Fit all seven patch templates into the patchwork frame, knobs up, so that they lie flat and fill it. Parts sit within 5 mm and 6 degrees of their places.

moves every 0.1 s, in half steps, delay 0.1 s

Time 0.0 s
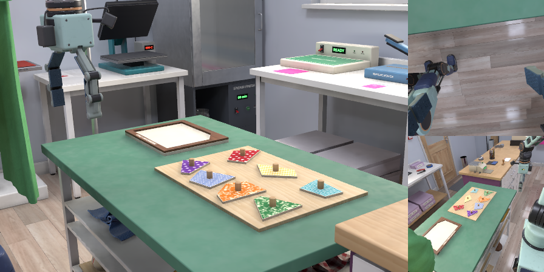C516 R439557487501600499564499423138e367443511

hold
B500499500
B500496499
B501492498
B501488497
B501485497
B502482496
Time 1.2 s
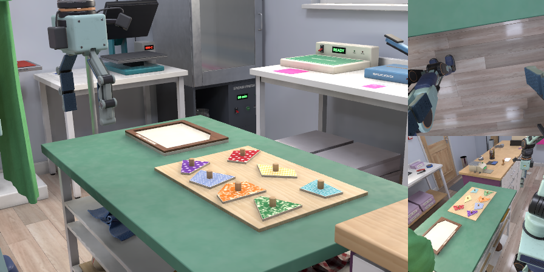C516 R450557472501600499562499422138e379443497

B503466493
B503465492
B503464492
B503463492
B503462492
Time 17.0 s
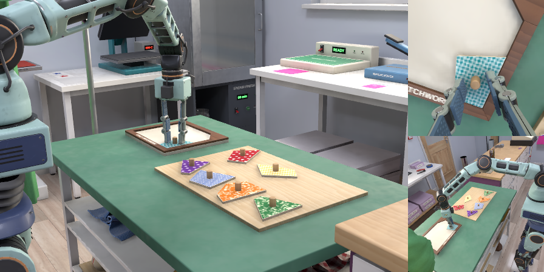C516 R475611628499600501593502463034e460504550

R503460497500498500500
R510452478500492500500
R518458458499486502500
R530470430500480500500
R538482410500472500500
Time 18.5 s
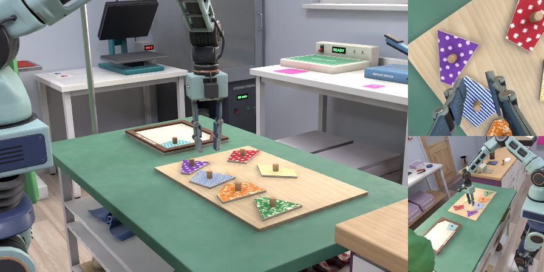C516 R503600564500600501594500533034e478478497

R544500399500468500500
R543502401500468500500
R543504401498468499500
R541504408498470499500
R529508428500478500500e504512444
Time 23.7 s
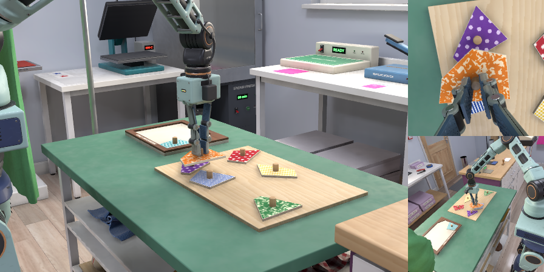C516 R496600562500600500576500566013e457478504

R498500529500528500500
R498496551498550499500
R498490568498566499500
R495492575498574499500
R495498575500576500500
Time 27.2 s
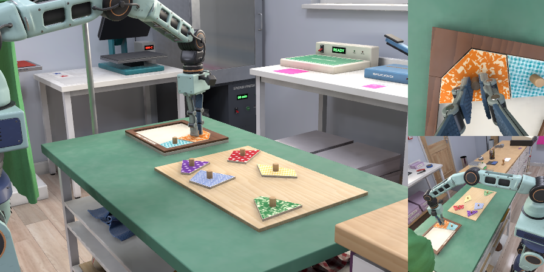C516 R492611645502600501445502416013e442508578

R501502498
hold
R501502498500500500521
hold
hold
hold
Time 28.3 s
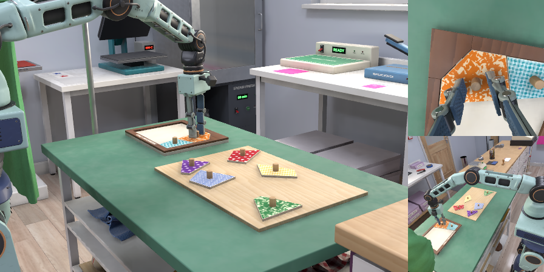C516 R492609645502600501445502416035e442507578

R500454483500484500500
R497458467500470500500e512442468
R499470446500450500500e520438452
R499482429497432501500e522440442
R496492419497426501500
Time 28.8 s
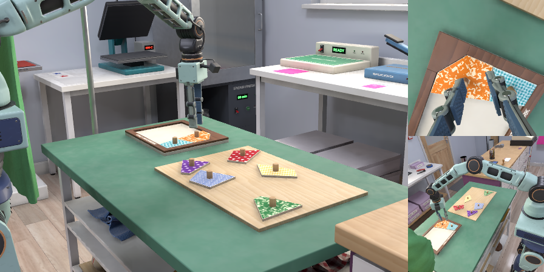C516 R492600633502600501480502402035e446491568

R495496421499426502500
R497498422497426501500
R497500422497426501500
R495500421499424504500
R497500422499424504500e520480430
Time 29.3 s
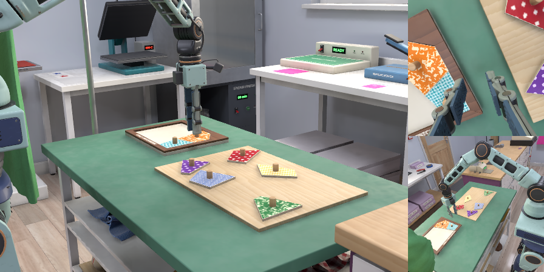C516 R491600612501600501550500413035e451480550

R498500425497426501500e517484432
R497500422497424501500
R496500419499424502500
R496500419499424502500
R496502424499426502500
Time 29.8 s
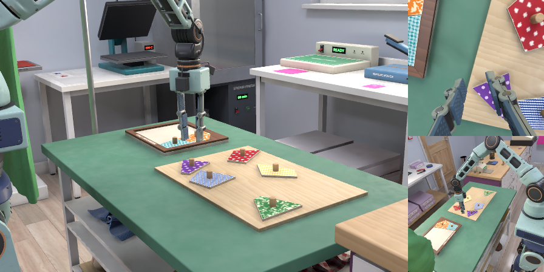C516 R490600590501600500595499468035e454475531

R496504430499432502500
R499508444499448502500
R500512460499462502500
R499514480500480500500
R498514493
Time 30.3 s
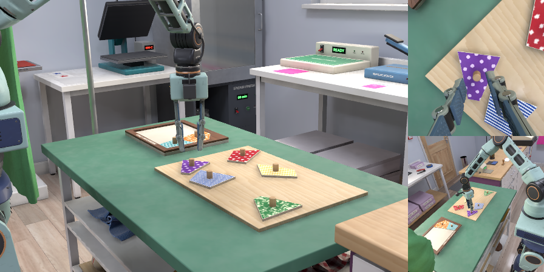C516 R490602577500600501599500511035e455475520

hold
R500502500499500502500
hold
hold
R501520503e510514502
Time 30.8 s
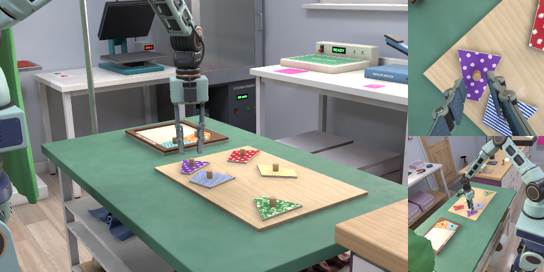C516 R490603576500600500599500511035e456475520

R501538503e517526506
R502538501e512522509
R502528501501500498465e508516507
R500514500
R500506500
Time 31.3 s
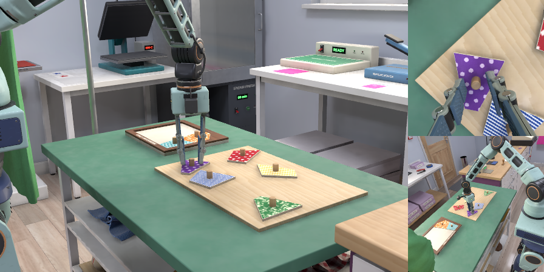C516 R490611577500600500599500511027e459481521

R500502500
hold
hold
hold
hold
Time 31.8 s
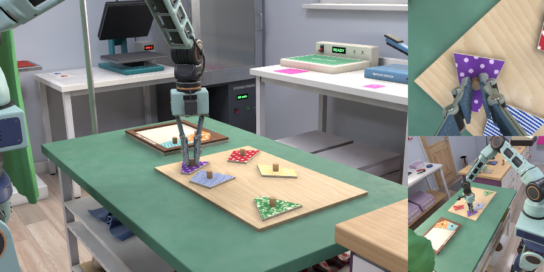C516 R490611577500600500599500511013e459481521

R500478500
R499458504500502500500
R493448519500516500500
R487452536497532501500
R475464561497552501500
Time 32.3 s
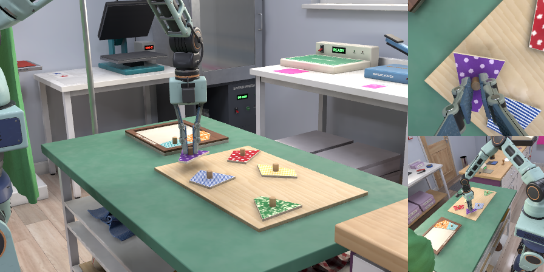C516 R489603579500600501600499503013e456476521

R469480578499568502500
R465492587500576500500e483498575
R465498589498578499500e482504577
R466500586500576500500
R465500587500578500500
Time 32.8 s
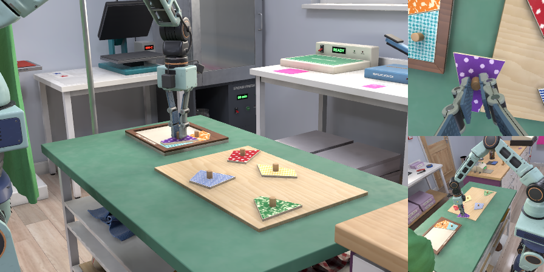C516 R479599604499600500576500435013e449473543

R465500589500578500500
R465500587498576499500
R468500586498576499500
R465502587500576500500
R465506587501576498500
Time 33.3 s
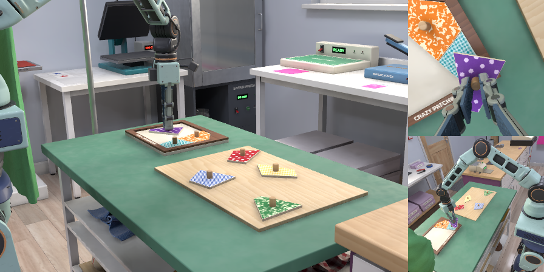C516 R469599628498600499512500401013e440478564

R468510580499570497500
R475518561500554500500e481534546
R484526543500538500500e491532531
R492532522503522499500
R497532507
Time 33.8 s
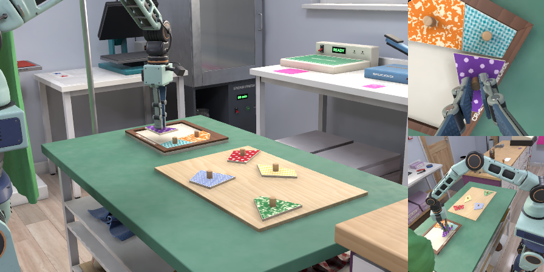C516 R463603643498600499468499405013e435485576

R501520498
hold
hold
hold
R498506499501500498500
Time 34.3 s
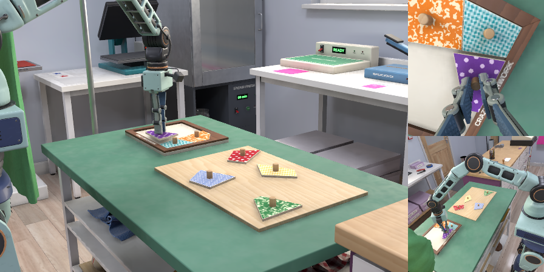C516 R463607643499600501467500406013e435487577

R496512499501500496500
R498514499501500496500
R500512500
R500512496
R498510493
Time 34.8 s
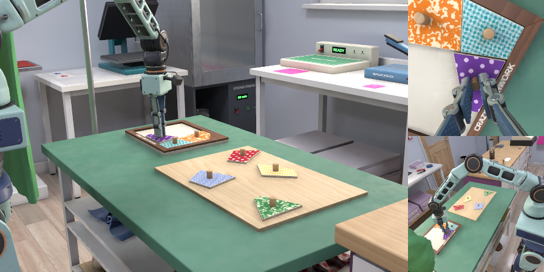C516 R463610643501600501467501406013e435488578

hold
R499502497
hold
hold
R500502500500500500522
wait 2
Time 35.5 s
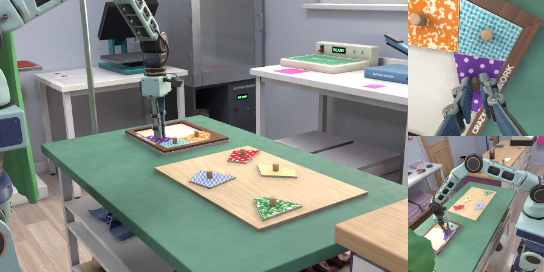C516 R462611642501600501467501406020e435488577

hold
hold
hold
R500488500
R500468500
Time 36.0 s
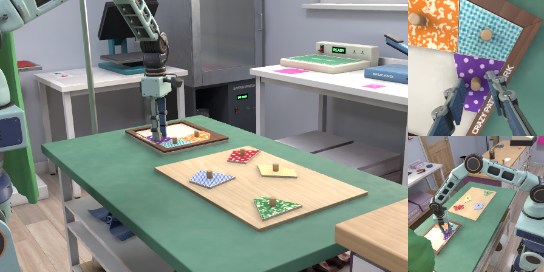C516 R462611642501600501467501406035e435488577

R506456489500494500500
R516456470500486500500
R528464447500476500500
R541476424499464502500
R549488407497456501500
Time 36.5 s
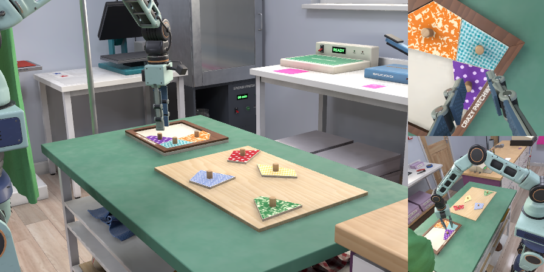C516 R468600631501600502485502401035e437477567

R552496402497454501500e540480427
R549500403500454500500
R551500404500452500500
R551500404499454502500
R551500404499454502500
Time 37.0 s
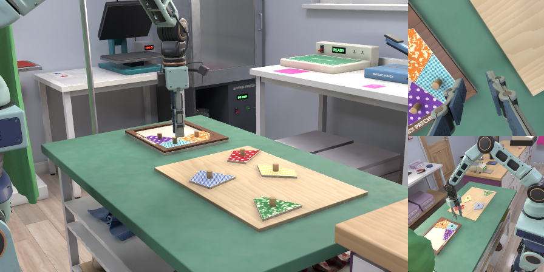C516 R483600604501600501529501404035e447472547

R550500406498454499500
R550500406498454499500
R550500406499454502500e525506422
R551500404500454500500e524510419
R553500403500454500500
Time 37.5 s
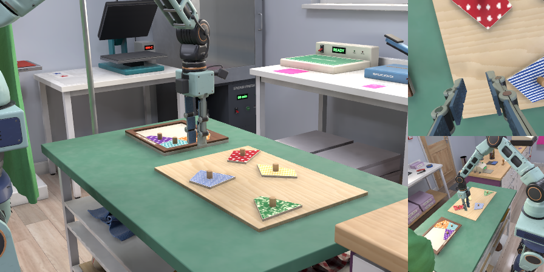C516 R497600578500600501567500426035e453473527

R551500404500454500500
R550502406500454500500
R549500407498454499500
R551500404498454499500
R549500407500456500500
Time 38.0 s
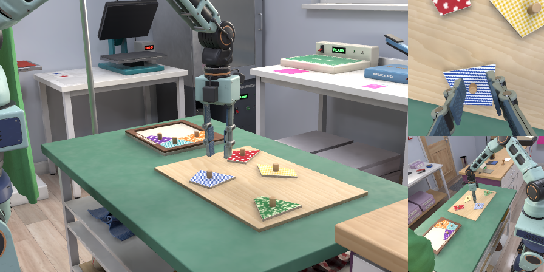C516 R511599552500600500592500462035e456477507

R550500406500454500500e506530432
R551502404500452500500e504534431
R550502406500454500500e502534439
R551500408500456500500
R552502406501454498500
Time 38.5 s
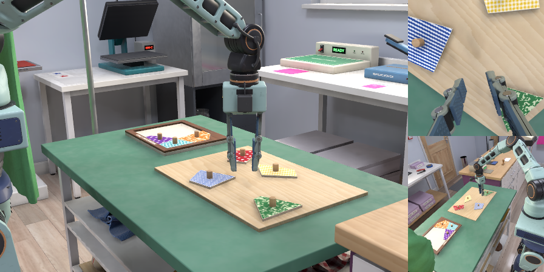C516 R525599525499600500600501504035e458486490

R549504407501454498500
R543506420498462499500
R532510442498472499500
R519514466498482499500
R507514486
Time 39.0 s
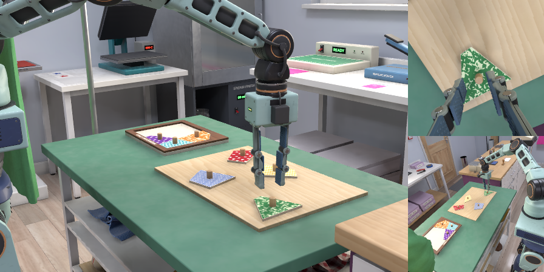C516 R535601507499600500594501534035e459495483

R501510498
R500504500501500498500
hold
hold
hold
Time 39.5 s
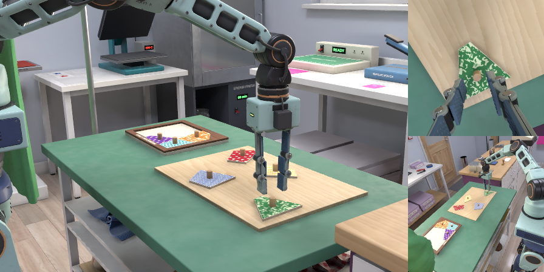C516 R535603506500600500593500536035e459497483

R502518501
R502536501
R502538501
R502526501500500500465
R500516500
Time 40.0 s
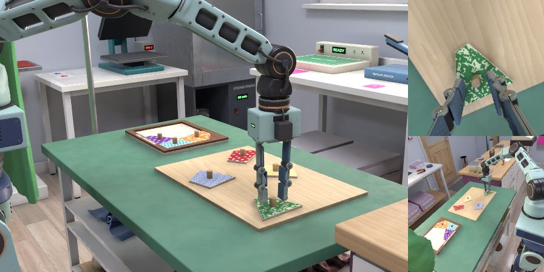C516 R536610506500600500593500536034e461501483

hold
R500502500
hold
hold
hold
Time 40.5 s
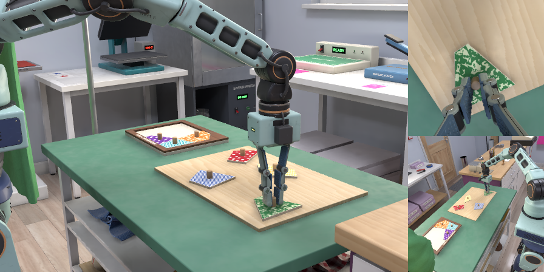C516 R536611506500600500593500536013e461502483

hold
R499478502e494490493
R499458504498502499500
R491448518500512500500
R483452541500524500500
R470464568499538502500
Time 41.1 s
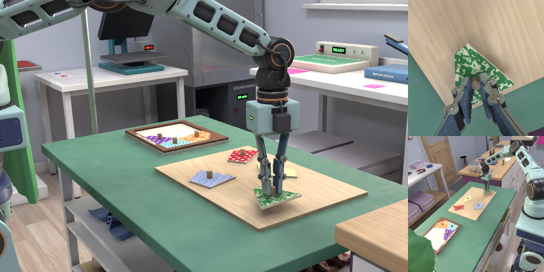C516 R534602509500600500596500529013e459493484

R463480589499550502500
R459492600499556502500
R456498601500556500500e500468551
R458500595500556500500
R458500595501556503500
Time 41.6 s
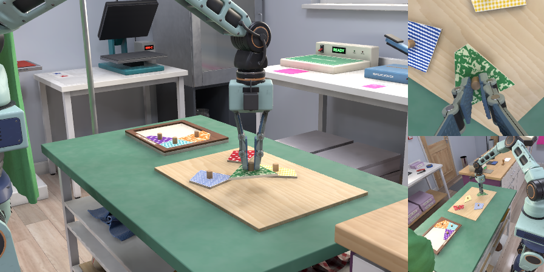C516 R524599534500600499598499481013e458483498

R459498598501556503500
R459500598500556500500
R457500597500556500500
R457500597500556500500e495486566
R457500597499556502500e494492568
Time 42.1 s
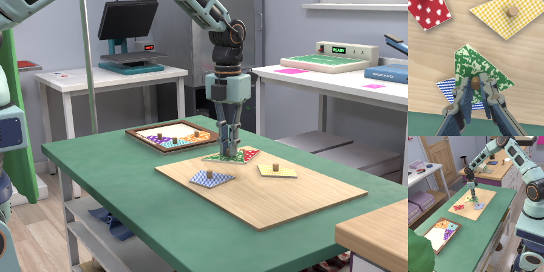C516 R512598561500600500575500434013e457477518

R459500598500556500500e491494571
R459498598500556500500
R459498598500556500500
R459500598500556500500
R457500597500556500500
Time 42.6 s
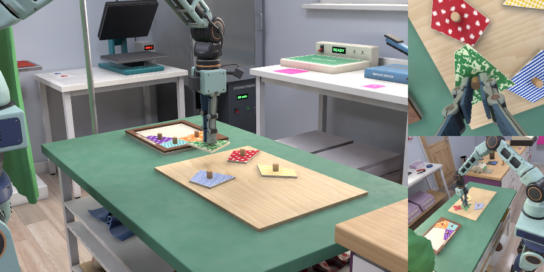C516 R501598586499600500535501406013e454476534

R457500597500556500500
R459500598500556500500
R459500600500558500500e476516570
R459500598500558500500e475520567
R458502595500556500500e470524568
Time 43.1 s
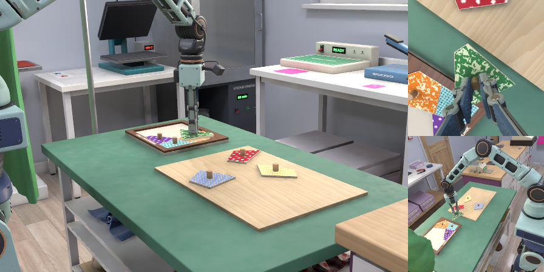C516 R488598616499600500476500403013e446480559

R459500598501554498500e469526567
R459500600500556500500
R459500600500556500500
R461506594501554498500
R462512590501552498500
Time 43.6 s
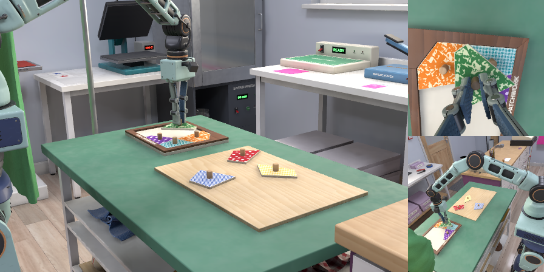C516 R477599643498600500430499428013e436490577

R469520572500542500500
R480526548500528500500
R491530524503514499500
R497532507
R500520500
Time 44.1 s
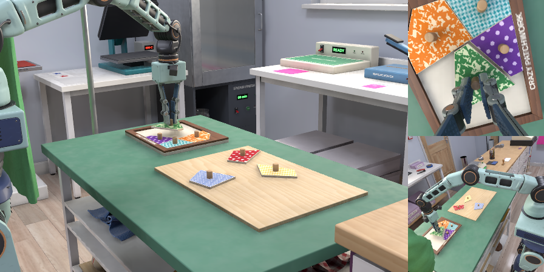C516 R470605657499600501413500451013e431501586

hold
R502500501500500500500
hold
R500500500
hold
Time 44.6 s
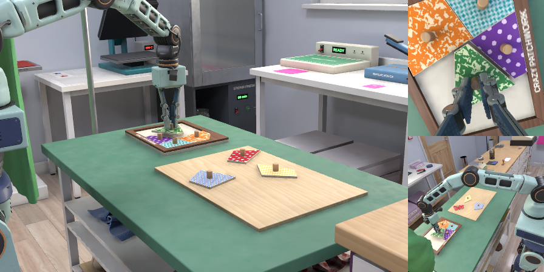C516 R470607657499600501413500451013e432502586

R498504499499500497500
R498510499498502495500
R498514499
R498514499
R500514496
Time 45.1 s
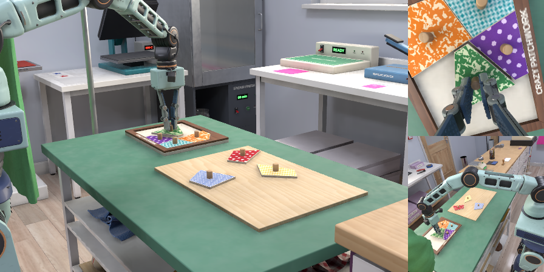C516 R470609657501600500412501452013e430503587

R500510494
hold
R501502498
hold
hold
R501502498500500500522
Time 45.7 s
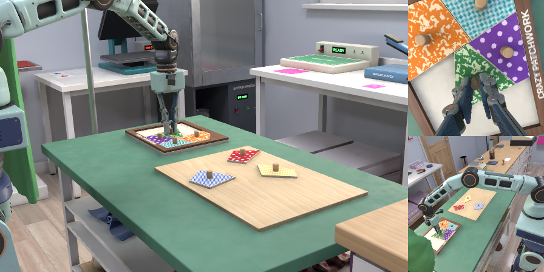C516 R470611656501600500412501452013e431503587

hold
hold
hold
hold
hold
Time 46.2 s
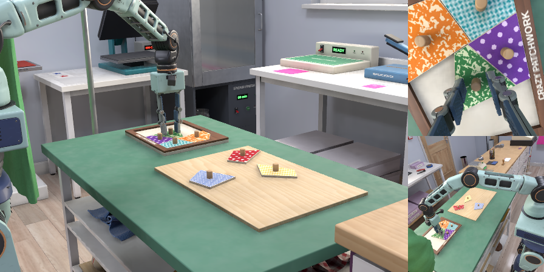C516 R470611656501600500412501452035e431503587

R500488500
R500468500
R507456492
R521454474
R538464450
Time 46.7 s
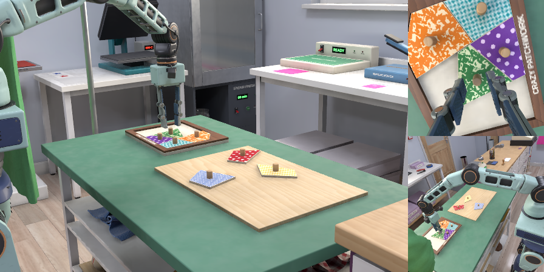C516 R472603654502600500413502452035e431496584

R556476429
R566488416e541468447
R568496410
R566500414
R567500412
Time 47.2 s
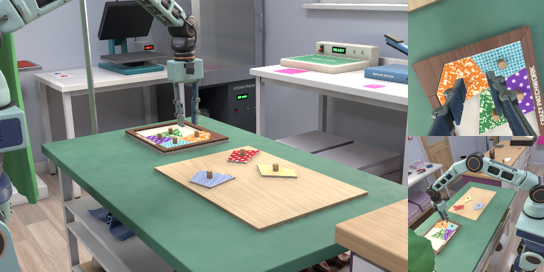C516 R489600632501600500413502452035e441487571

R566498414499500502500
R566500414
R570502411
R566500414
R566500414
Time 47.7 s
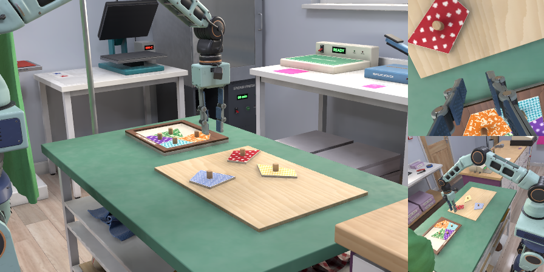C516 R508599607501600500413501452035e450486558

R566500414e536512449
R569500413
R569500413
R569500413
R566500414500500500500
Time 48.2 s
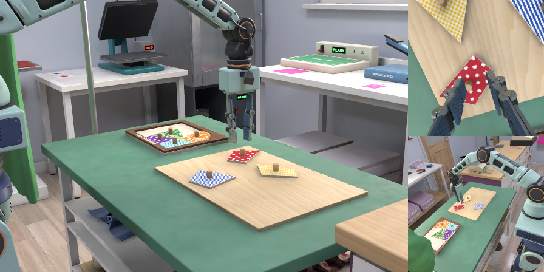C516 R527599584501600500413501452035e458491545

R567502412
R566504416
R557508427
R540510449500502500500
R525512467
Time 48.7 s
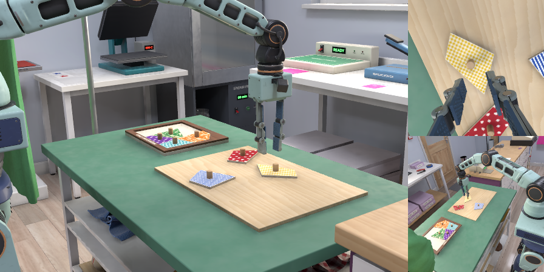C516 R543601563500600500412500452035e465502535

R511514487
R503512497
hold
hold
hold
R499518502
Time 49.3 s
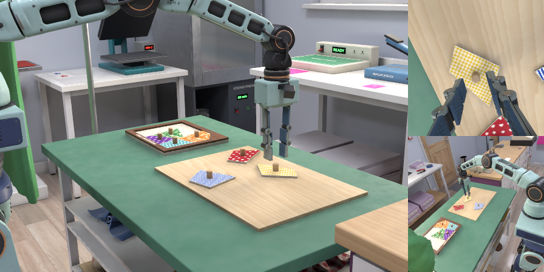C516 R544603561500600500412500452035e466504535

R499536504
R499538504
R502528501500500500465
R502514501
R500506500
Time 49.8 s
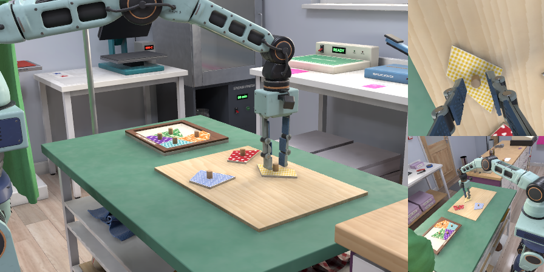C516 R544611562500600500412500452028e467510536

hold
hold
R500480500
R500458500
R500446500
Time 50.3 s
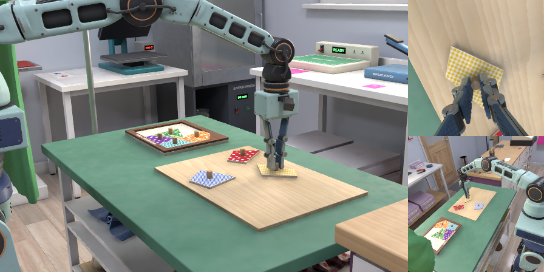C516 R544608562500600500412500452013e466507535

R500450500
R500470500
R500490500
hold
hold
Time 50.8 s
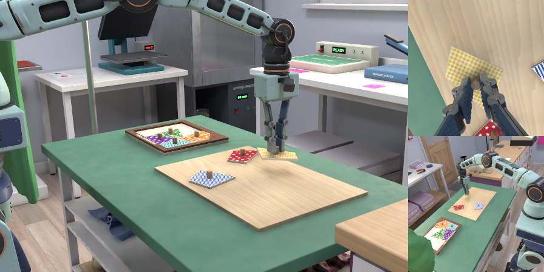C516 R544599562500600500412500452013e465503535

hold
B500503500
B501509500
B501516500
B501521500
B501526500
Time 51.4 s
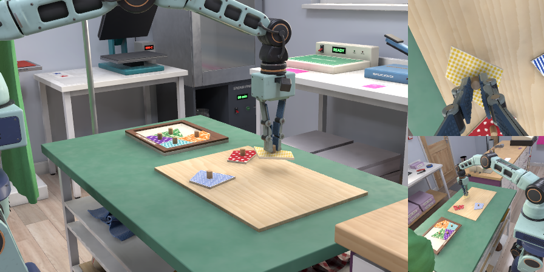C516 R541600567500600500412500452013e462503541

B502530499
B502533499
B502534500
B502534500
B502533500
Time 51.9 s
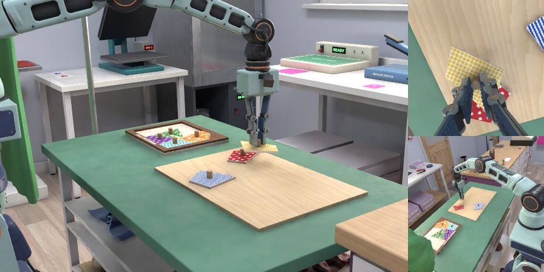C516 R533599582500600500412500452013e453503556

B501531500
B501527500
B501523500
B501517500
B501511499
